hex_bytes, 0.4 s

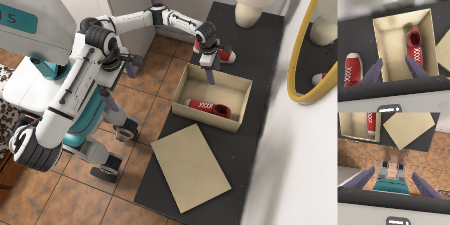R -190 723 415, 0 100 0, -35 0 -94, 128. L 169 954 625, 25 96 -10, -36 0 -93, 78. Camera 1133, -4 91 42, 100 5 0

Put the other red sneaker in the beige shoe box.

8007FE8008008007FF0006B53847E87F97EF82264B
